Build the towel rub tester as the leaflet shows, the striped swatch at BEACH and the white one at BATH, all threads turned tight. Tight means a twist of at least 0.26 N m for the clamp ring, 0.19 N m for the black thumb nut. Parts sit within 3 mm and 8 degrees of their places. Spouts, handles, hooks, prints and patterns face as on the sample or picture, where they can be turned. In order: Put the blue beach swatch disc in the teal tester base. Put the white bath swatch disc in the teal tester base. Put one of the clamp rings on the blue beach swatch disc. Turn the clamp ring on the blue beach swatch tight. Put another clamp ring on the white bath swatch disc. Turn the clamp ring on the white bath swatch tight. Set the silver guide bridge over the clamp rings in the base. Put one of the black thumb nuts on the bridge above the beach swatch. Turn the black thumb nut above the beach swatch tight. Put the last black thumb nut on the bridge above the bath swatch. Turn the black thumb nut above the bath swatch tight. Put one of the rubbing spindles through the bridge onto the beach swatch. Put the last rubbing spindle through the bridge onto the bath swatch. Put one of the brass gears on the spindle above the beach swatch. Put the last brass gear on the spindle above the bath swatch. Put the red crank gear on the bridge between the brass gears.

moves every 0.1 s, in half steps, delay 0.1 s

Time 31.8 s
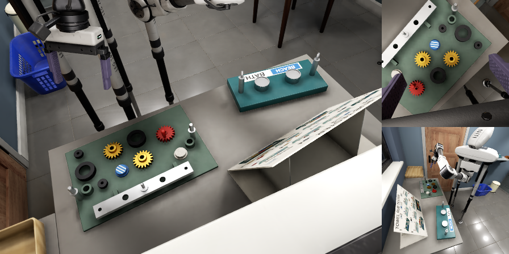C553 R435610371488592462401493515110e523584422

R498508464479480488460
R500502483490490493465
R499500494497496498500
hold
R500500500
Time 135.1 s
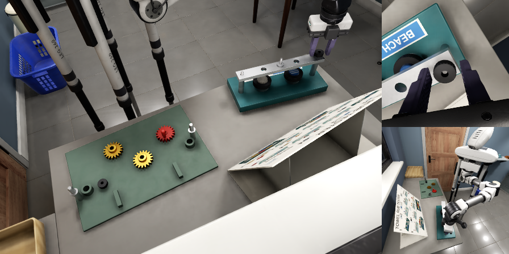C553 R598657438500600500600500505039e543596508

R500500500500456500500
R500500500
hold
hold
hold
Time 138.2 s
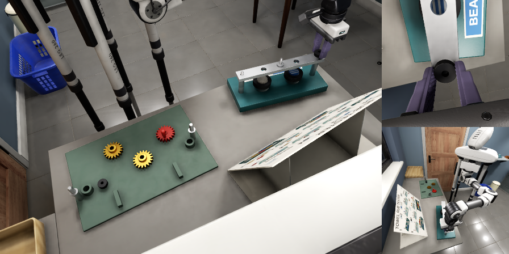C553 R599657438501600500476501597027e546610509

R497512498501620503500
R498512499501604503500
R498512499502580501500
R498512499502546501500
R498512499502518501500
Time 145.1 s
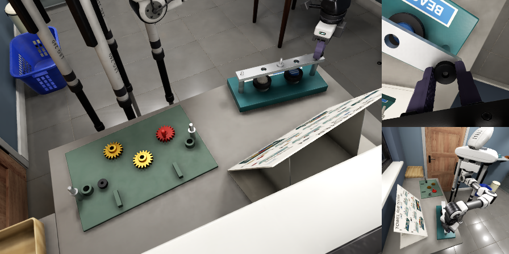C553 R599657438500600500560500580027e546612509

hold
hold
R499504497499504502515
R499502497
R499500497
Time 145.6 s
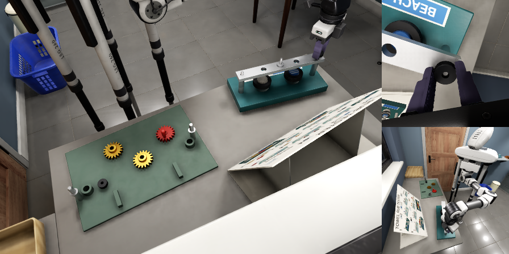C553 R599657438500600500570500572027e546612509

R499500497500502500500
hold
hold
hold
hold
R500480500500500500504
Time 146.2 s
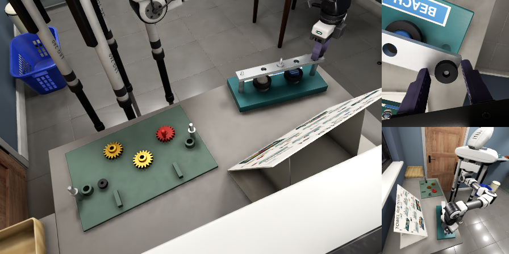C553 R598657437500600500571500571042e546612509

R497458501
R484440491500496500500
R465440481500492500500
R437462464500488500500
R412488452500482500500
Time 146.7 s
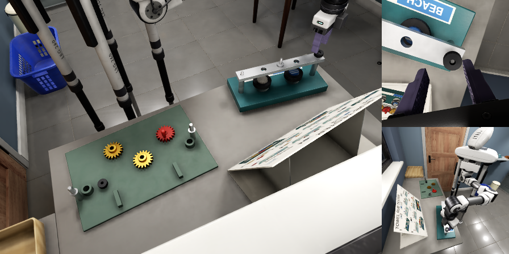C553 R595647436500600500569500573046e546607509

R394506442500478500500
R389510439500476500500e496472495
R386512436499476502500e498462482
R383512437499476502500
R382516436499476502500
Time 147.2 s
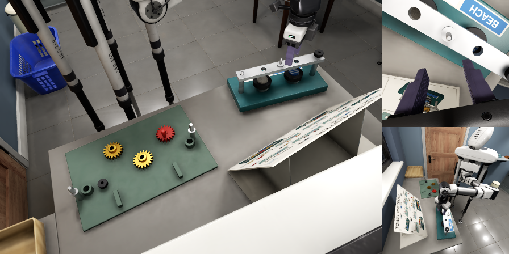C553 R569647422501600500554500584046e545601507

R383514434499476502500
R383514434501476503500
R382514436502476501500e515496433
R382514436500476500500e513496424
R384512435497476501500
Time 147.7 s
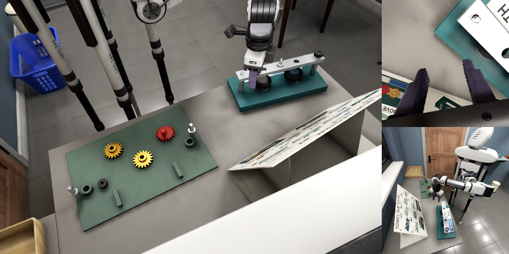C553 R538651405500600500534499594046e547597494

R383512437499476502500
R382514436499476502500
R382514436500476500500
R383512437500476500500
R383512437499478502500
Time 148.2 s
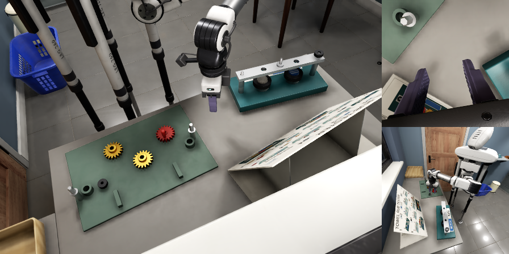C553 R508654389500600500513500599046e547593469

R383514437499478502500e468502381
R383514437500478500500e460506381
R383514437500478500500
R383512437497478501500
R383512437497478501500
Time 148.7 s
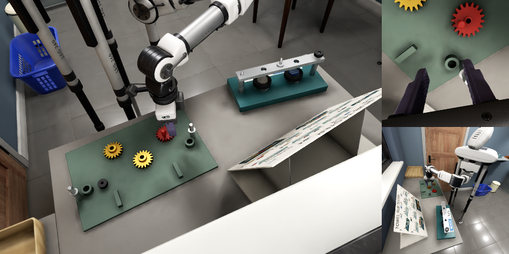C553 R477658373500600501493499600046e537592438

R383512437497480501500
R383514437500480500500
R383516437500478500500
R386520439497478501500
R396528443497478501500
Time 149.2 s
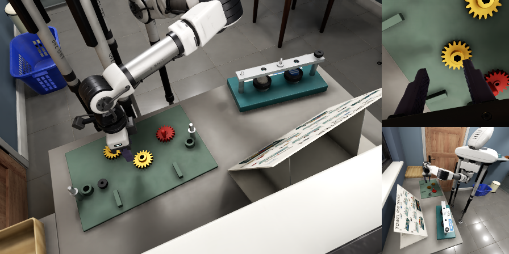C553 R447661356500600501474499597046e516592411

R410536451497480501500
R434538465499484502500
R460532477499488502500
R484516489
hold
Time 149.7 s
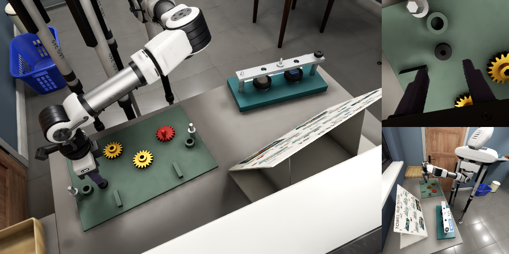C553 R426669345500600500459500591046e498598398

hold
R501516498
R499532497
R499546497
R501552498
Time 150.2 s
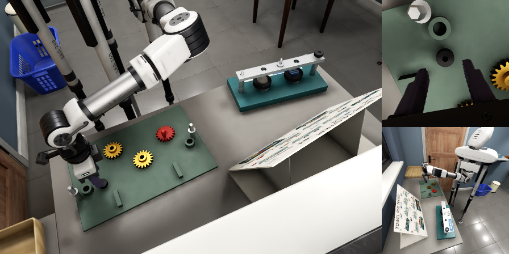C553 R425673345500600500458500591046e497600397

R500548500
R500534500
R500518500
hold
hold
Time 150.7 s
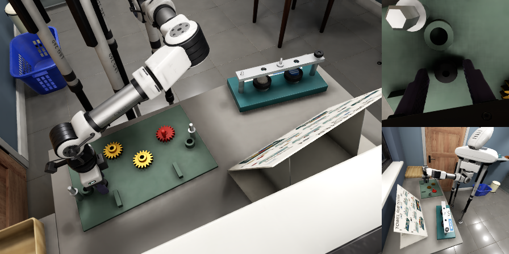C553 R425683344500600500458500591046e497605396

R500498500500500500460
R500500500500500500460
R500500500500500500460
hold
R500500500500500500467
hold
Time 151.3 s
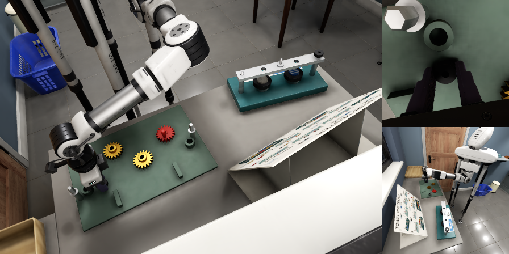C553 R425683344500600500458500591027e497605396

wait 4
R500480500
R502458501500498500500
R513442509500486500500
R526440518500472500500
R543452529500452500500
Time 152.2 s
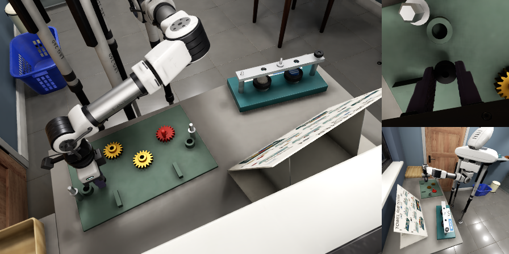C553 R426676345500600500455500589027e498601397

R558468540500438500500
R568478546502428501500e562472547
R571480549502424501500e568488549
R571480551503422499500e570498553
R571480551501422498500e569506555
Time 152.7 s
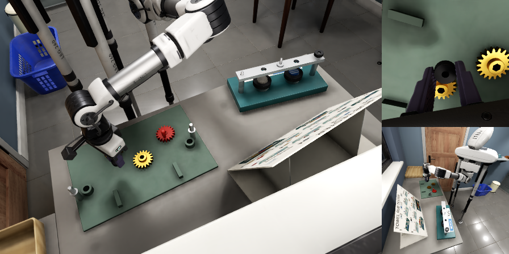C553 R441667355500600500415500552027e512593408

R573478550500420500500e563498560
R574478551500420500500e564508563
R574478551500422500500e561500571
R574480551500422500500e552486577
R576478552503422499500e551494578
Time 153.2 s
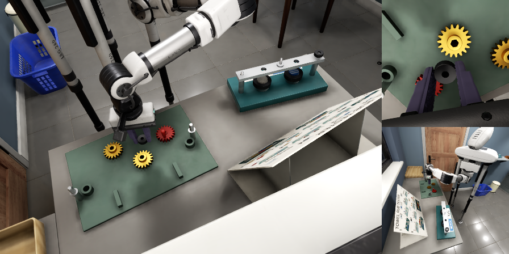C553 R460662369500600499401500484027e530594425

R576478552503422499500e549504580
R576478552502420501500e542494587
R576478555500420500500e540500590
R576476555500422500500e537510591
R579478554500422500500e528500597
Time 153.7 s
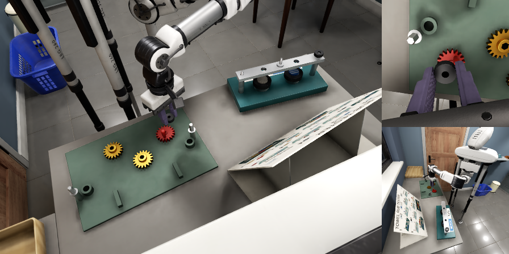C553 R480656382500600499436499423027e542592447

R581478555503422499500e516482601
R581476555503422499500e510476606
R580476557500422500500e511504600
R582476557500422500500e510516599
R584476558500422500500e498504598
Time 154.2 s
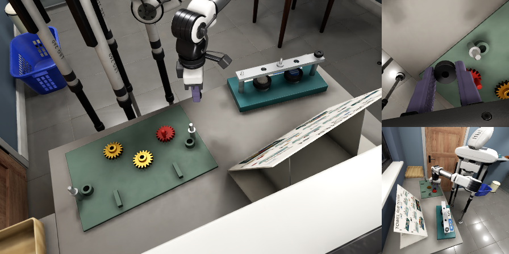C553 R500650397500600499502499400027e547591474

R586476559503422499500e485484599
R583482559503422499500e479480595
R581492555500422500500e476484585
R574506551500428500500e478492575
R565518547501436498500
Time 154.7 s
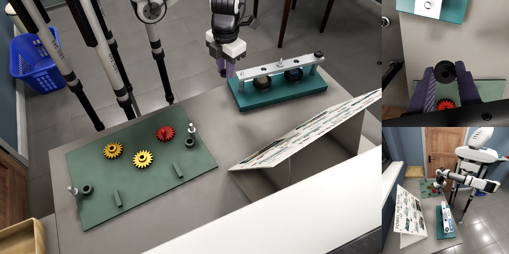C553 R522645412500600500567500425027e544590499

R548524533501452498500
R531524521500468500500
R516516511500484500500
hold
hold
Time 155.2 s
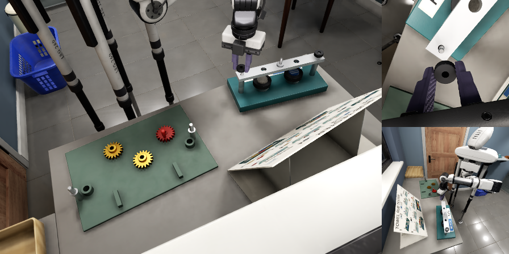C553 R533650420500600500590500456027e540590509

hold
hold
R504504512500494500500
R507512525500490500500
R509518523500490500500
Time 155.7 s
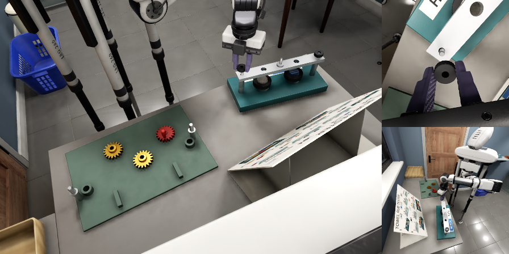C553 R534651421500600500591500459027e540590510

R505522513
R501520506
R501518503
R500516500
R501516498500504500500
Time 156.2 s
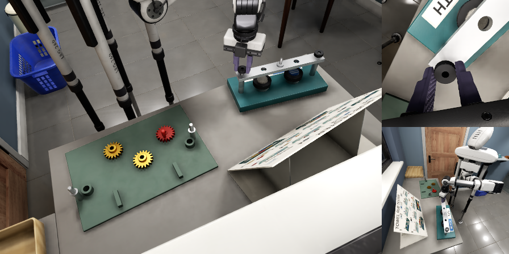C553 R535656424500600500592500462027e539591513

R500510500500528500500
R500506500500560500500e510528500
R500506500500592500500
R500506500500612500500
R500506500500622500500
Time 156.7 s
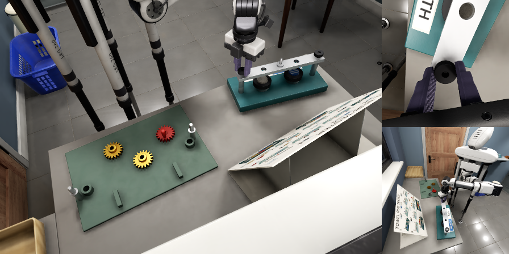C553 R535656424500600500564500423027e541596513

R498506499500624500500e513548495
R498506499500626500500
R498508499499626502500
R498508499499626502500
R498508499499624502500
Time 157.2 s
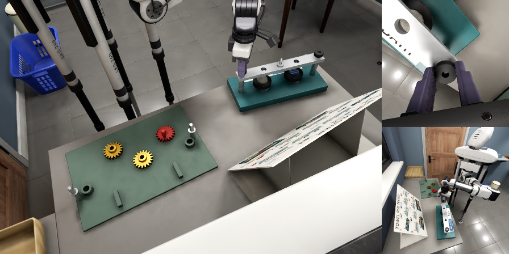C553 R535656424500600500460500408027e544606512

R498508499499624502500
R498508499500626500500e502510501
R498508499499626502500e499502497
R498508499501626503500e503514499
R497508501502624501500e503512499
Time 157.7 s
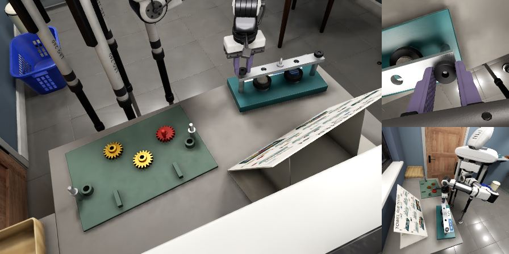C553 R535656424501600500400501494027e545610512

R497508501499624502500e498498503
R497508501501626503500
R497508501502626501500e503512499
R497508501502626501500e500498500
R497508501502626501500
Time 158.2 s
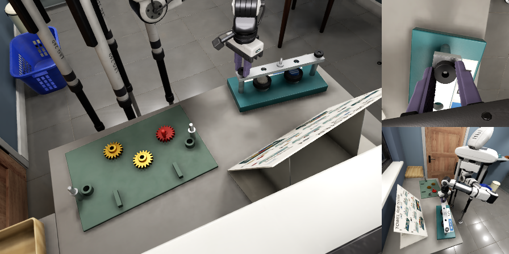C553 R535657424501600499450501587027e545612512

R497508501502624501500e503512499
R497508501502624501500e499494504
R497508501502626501500e499494504
R499508502502626501500
R499508502502626501500e501506498
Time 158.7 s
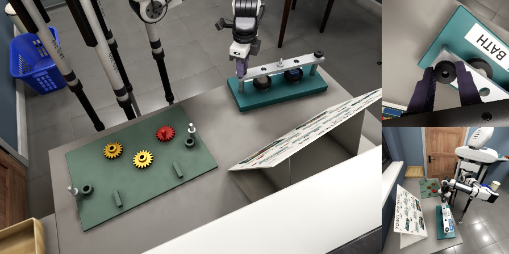C553 R535657424501600499555500583027e545611512

R499508502502622501500e499494502
R499508502502606501500e501502503
R499508502502582501500
R499508502502548501500
hold
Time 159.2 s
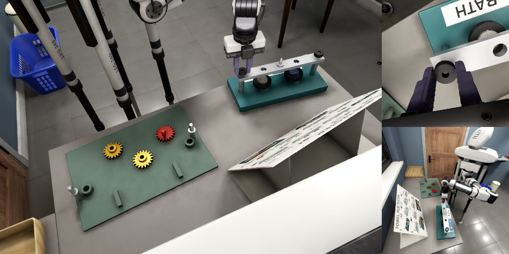C553 R535657424500600499600500509027e545612512

hold
hold
R499506502500502500512
R499504502500496500500
R500504500502472501500
R500504500502442501500
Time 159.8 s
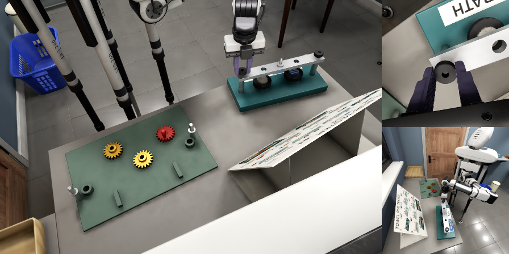C553 R535657424500600499600500508029e545613512

R500502500500410500500
R500498500501388498500
R500496500500380500500
R501496498500378500500
R500498500500378500500
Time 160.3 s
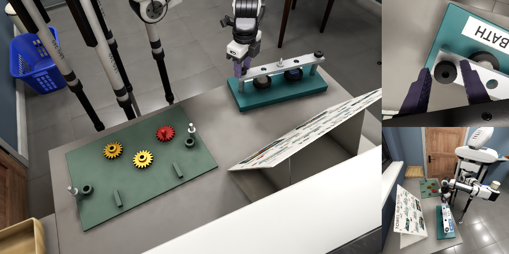C553 R535657424500600500557500582039e544607513

R500500500500378500500
R500500500500378500500
R501500498500378500500
R501498498500378500500
R500500500500376500500
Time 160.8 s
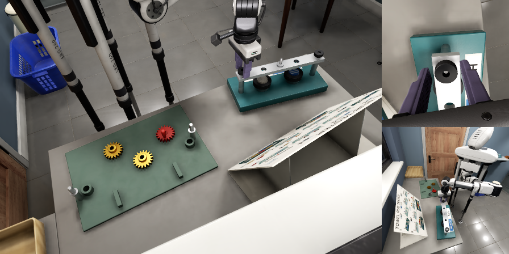C553 R535657423500600500453500588039e541597513

R500500500500376500500e494486501
R500500500500378500500e496492502
R500500500500378500500e503510502
R500500500500378500500e500500500
R500500500500378500500e503510502
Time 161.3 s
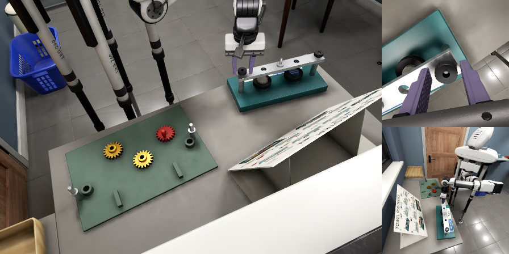C553 R535657423500600500400500497039e540592513

R500500500500378500500e498496503
R500500500500378500500e502506501
R500500500501378498500e500498500
R500500500500378500500e500500500
R500500500500378500500e500500500
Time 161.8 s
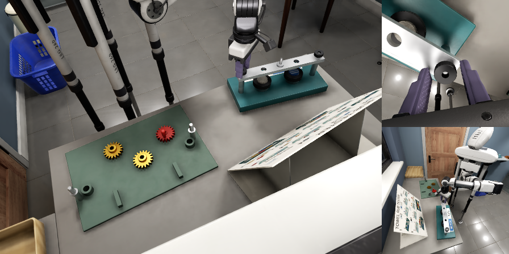C553 R535657423500600500457500410039e540593513

R500500500500378500500e497494501
R500500500500378500500e501504498
R500500500500376500500
R500500500500380500500e491474499
R500500500500396500500
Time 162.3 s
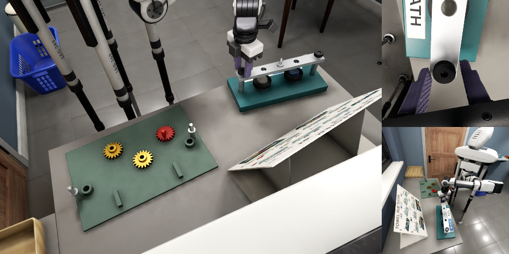C553 R535657423500600500561500420039e540592513

R500500500500420500461e494486498
R500500500500454500500
R500500500
hold
hold
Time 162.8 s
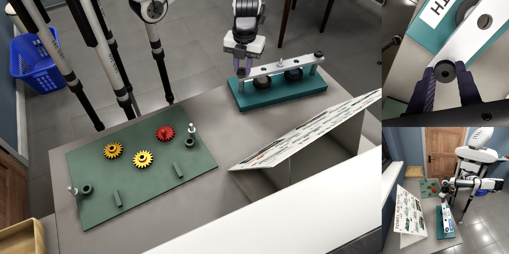C553 R534657424500600500591500458027e538588513

hold
R501500498500506500500
R501500498500530500500e508518498
R501500498500560500500
R503500499500590500500
R501502498500612500500
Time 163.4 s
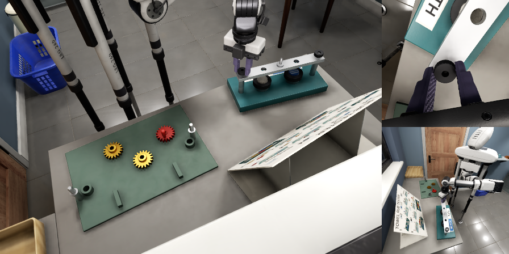C553 R534657424500600500580500440027e539590513

R501502498500624500500e517548497
R501502498500626500500
R501502498500626500500
R501502498500626500500
R501502498500626500500
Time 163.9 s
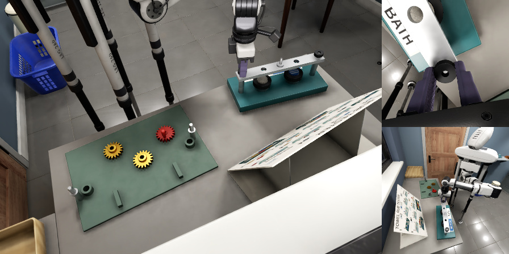C553 R534657424500600500488500401027e542601513

R501502498500624500500e511542495
R501502498500624500500
R501502498500626500500
R501502498500626500500e504516498
R501502498499626502500e500500500
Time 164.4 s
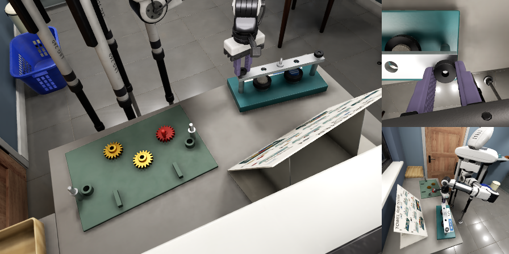C553 R535657424500600500406500466027e545610512

R499502497499626502500
R499502497499626502500e502510497
R498502499499626502500e498492503
R498502499499624502500
R498502499500624500500
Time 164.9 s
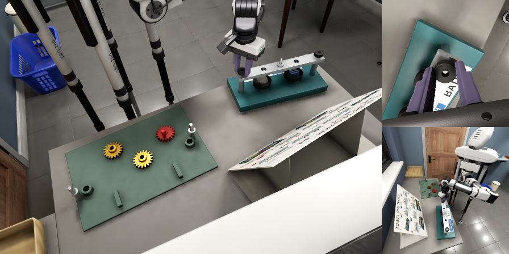C553 R535657424500600500428501570027e545610512

R498502499500624500500e500498500
R498502499499626502500
R498502499501624503500e503512499
R498502499502624501500e500494500
R498502499500624500500e499492502
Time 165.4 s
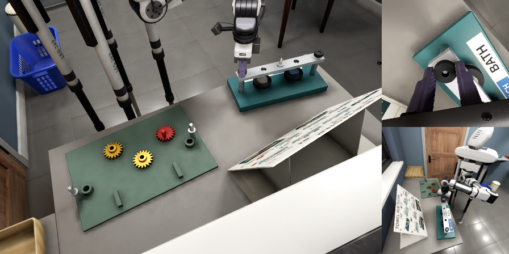C553 R535657424500600500530500595027e545612512

R498502499500624500500
R498502499500620500500
R498502499499604502500
R498502499499582502500
R500502500500548500500
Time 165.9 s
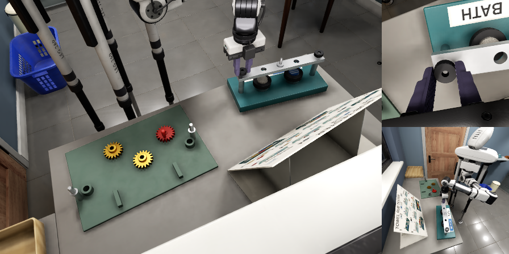C553 R535657423500600500598500521027e546614511

hold
hold
hold
R500502500500500500512
hold
hold
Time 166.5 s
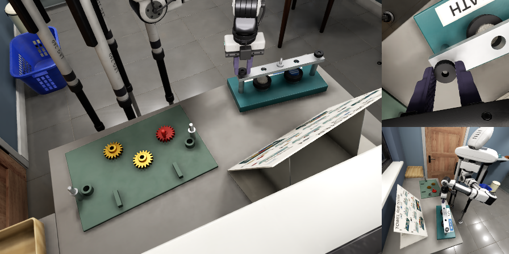C553 R535657423501600500600499499027e546616511

hold
R500500500500482500500
R500500500500454500500
R500500500500424500500
R500500500500398500500
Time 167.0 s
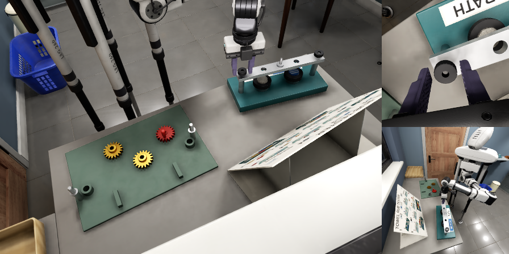C553 R535657423500600500599500514039e546615511

R500500500500382500500
R500500500500376500500
R500498500500376500500
R500498500500378500500
R500500500500378500500
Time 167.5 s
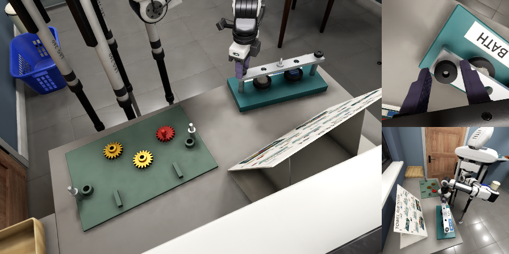C553 R535657423500600500540500591039e544607512

R502500501500376500500
R500500500500376500500
R500500500500376500500
R500500500500376500500
R500498500498376499500
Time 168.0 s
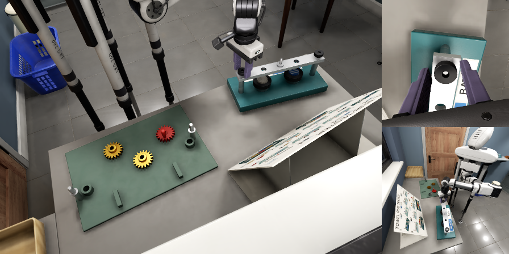C553 R535657424500600500436500577039e542598513

R500500500498378499500e492480502
R500500500500378500500e496490499
R500500500500376500500e500500500
R500500500500376500500e500500500
R500500500500376500500e498494499
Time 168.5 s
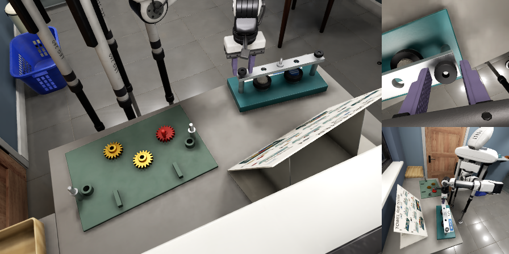C553 R535657424500600500403500478039e540592513

R500500500500376500500e501502498
R500500500500376500500e500500500
R500500500500378500500e504512501
R500500500500378500500
R500500500500376500500e502504501
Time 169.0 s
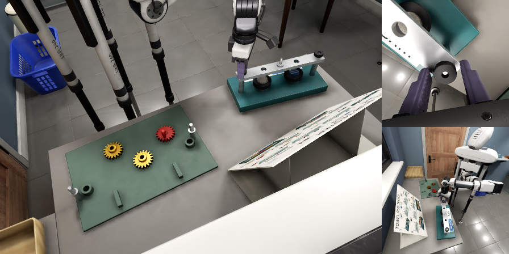C553 R535657424500600500476500403039e540593513

R500500500500376500500e499498502
R500500500500376500500
R500500500500388500500e488468497
R500498500500406500500e500500500
R500500500500436500461
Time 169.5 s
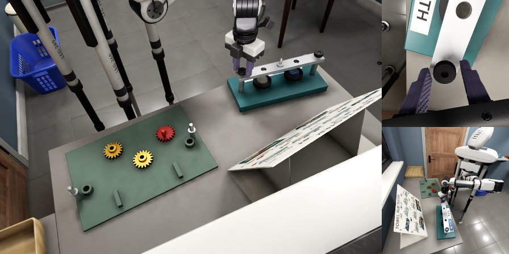C553 R534657424500600500575500434039e539589513

R503500499500470500500e503508499
R500500500
R500500500500500500500
hold
hold
